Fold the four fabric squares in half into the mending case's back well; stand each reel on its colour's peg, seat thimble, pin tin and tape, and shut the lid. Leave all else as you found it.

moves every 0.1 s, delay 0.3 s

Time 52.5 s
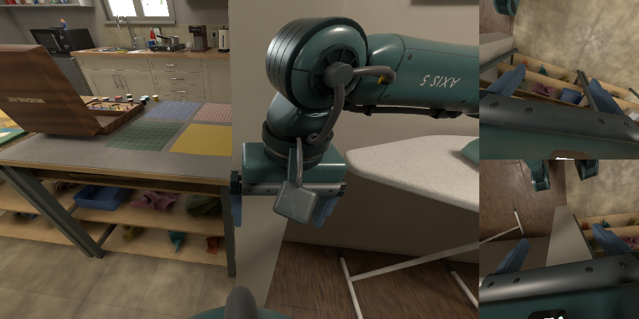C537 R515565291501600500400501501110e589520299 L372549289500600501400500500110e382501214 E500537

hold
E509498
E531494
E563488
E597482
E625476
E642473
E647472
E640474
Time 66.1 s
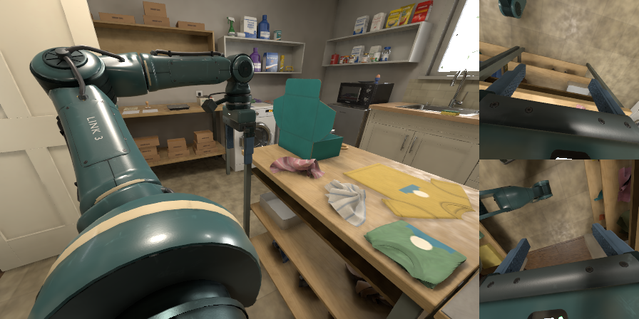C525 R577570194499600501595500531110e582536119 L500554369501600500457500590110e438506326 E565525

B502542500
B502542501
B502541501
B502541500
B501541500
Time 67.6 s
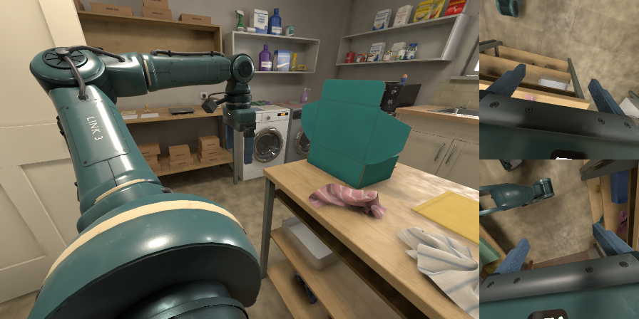C525 R577570194499600501595500531110e581536121 L500554369501600500457500590110e437506328 E565525

B502534500
B502533500
B501531500
B501531501
B501530501
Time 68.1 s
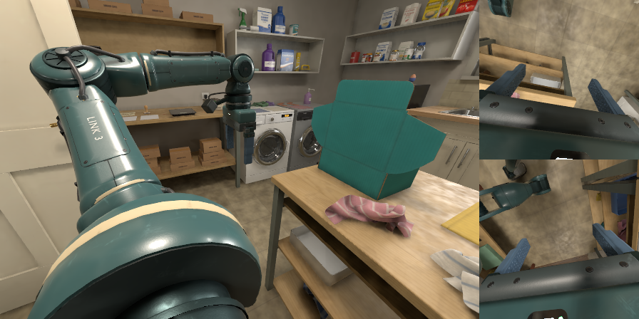C525 R577570194499600501595500531110e581536119 L500554369501600500457500590110e438506327 E565525

B501529500
B501527500
B501526500
B501525500
B501524500
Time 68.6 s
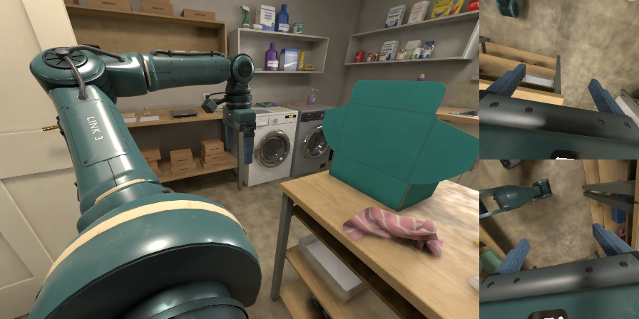C525 R577570194499600501595500531110e581536119 L500554369501600500457500590110e438506327 E565525

B501522500
B501521500
B501520500
B501519500
B501518500
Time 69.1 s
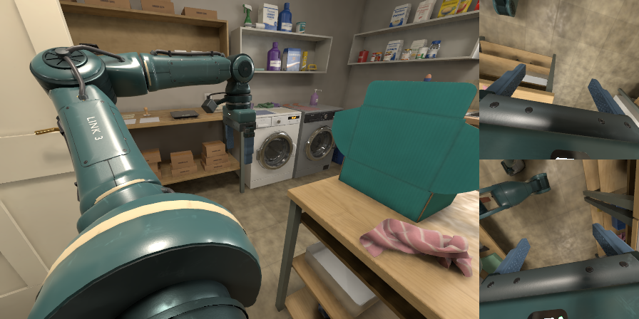C525 R577570194499600501595500531110e581536121 L500554369501600500457500590110e437506328 E565525

B501516501
B501514501
B500513500
B500512500
B500510500
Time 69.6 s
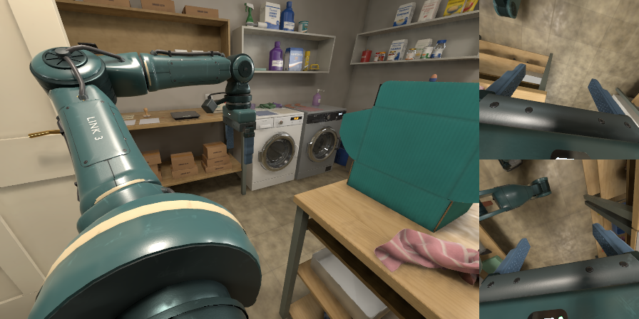C525 R577570194499600501595500531110e581536120 L500554369501600500457500590110e437506328 E565525

B501508500
B501507500
B500505500
B500504500
hold
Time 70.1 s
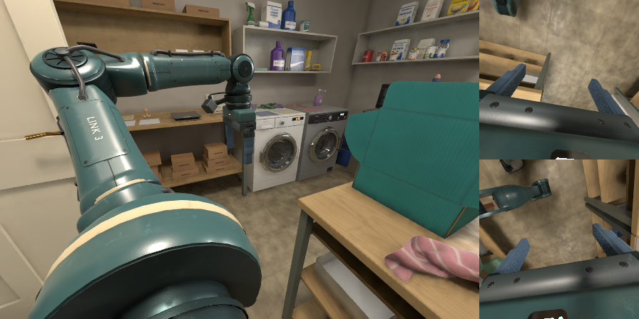C525 R577570194499600501595500531110e581536121 L500554369501600500457500590110e437506328 E565525

hold
hold
hold
hold
B500503500
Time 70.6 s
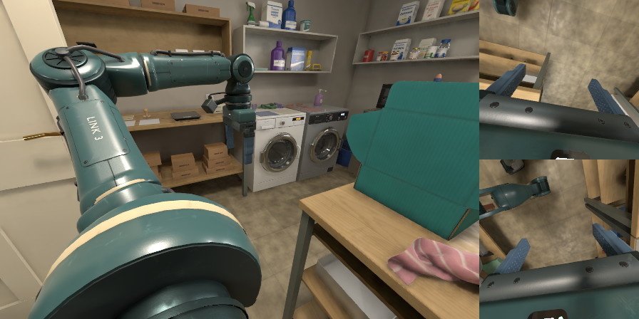C525 R577570194499600501595500531110e581536121 L500554369501600500457500590110e437506328 E565525

B501506500
B501509500
B501511500
B501514499
B501517499
B502520499
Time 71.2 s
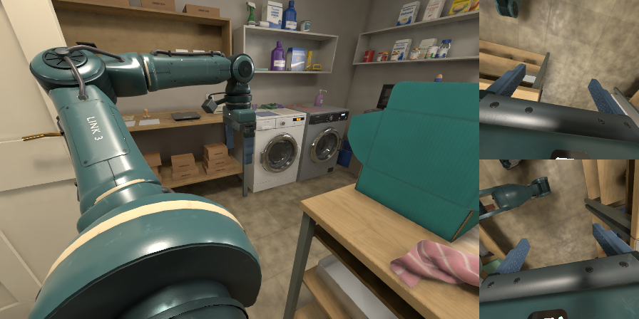C525 R577570194499600501595500531110e581536121 L500554369501600500457500590110e437506329 E565525

B502522500
B502524500
B502526499
B503529499
B503531499
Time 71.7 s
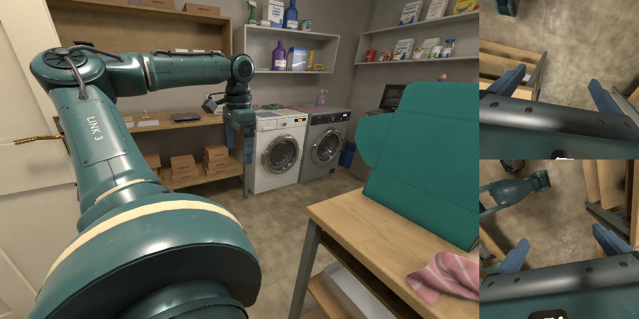C525 R577570194499600501595500531110e581536121 L500554369501600500457500590110e437506328 E565525

B503533499
B503534499
B503536499
B503537499
B503538499
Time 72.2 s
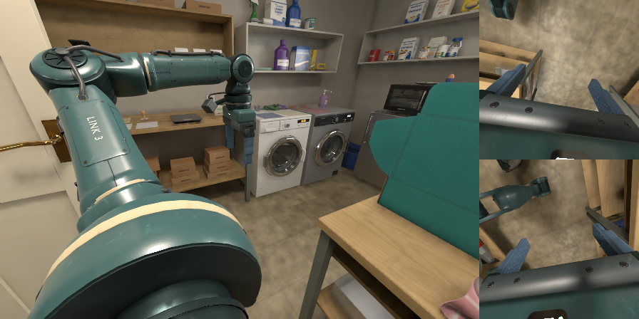C525 R577570194499600501595500531110e581536121 L500554369501600500457500590110e437506328 E565525

B503539499
B504540499
B504541499
B504541499
B503541499
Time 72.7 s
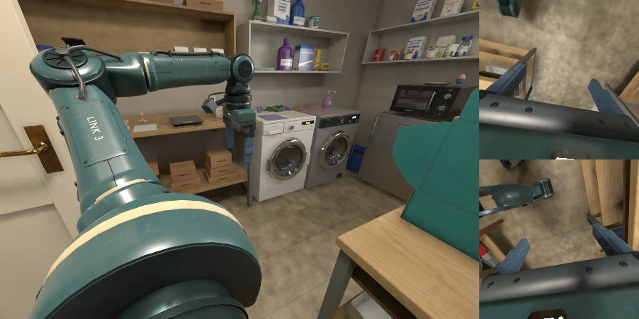C525 R577570194499600501595500531110e580536123 L500554369501600500457500590110e436506331 E565525

B503541499
B504540499
B504540499
B504539499
B503538499
